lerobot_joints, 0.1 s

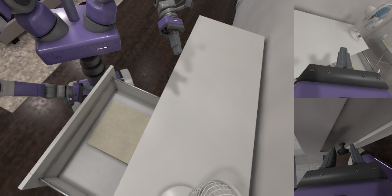R joints 34 81 0 118 87 40 29, 275 -13 672, 12 89 -43, 44 -44 -78, 44. L joints 40 4 -10 146 122 48 32, 387 362 1000, 91 -3 -41, 15 -91 40, 0. Torso joints 201. Camera 726 83 1405, -40 21 -89, 34 94 6
{"right_j1.pos": 33.9, "right_j2.pos": 81.3, "right_j3.pos": 0.4, "right_j4.pos": 117.9, "right_j5.pos": 87.4, "right_j6.pos": 39.6, "right_j7.pos": 28.6, "right_grip.pos": 47, "left_j1.pos": 40.0, "left_j2.pos": 3.8, "left_j3.pos": -9.7, "left_j4.pos": 146.4, "left_j5.pos": 122.2, "left_j6.pos": 47.7, "left_j7.pos": 31.6, "left_grip.pos": 0, "t1.pos": 201.3}

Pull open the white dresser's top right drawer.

{"right_j1.pos": 33.9, "right_j2.pos": 81.2, "right_j3.pos": 0.1, "right_j4.pos": 117.7, "right_j5.pos": 86.3, "right_j6.pos": 40.0, "right_j7.pos": 29.6, "right_grip.pos": 49, "left_j1.pos": 40.0, "left_j2.pos": 3.9, "left_j3.pos": -9.7, "left_j4.pos": 146.3, "left_j5.pos": 122.2, "left_j6.pos": 47.7, "left_j7.pos": 31.6, "left_grip.pos": 0, "t1.pos": 201.4}
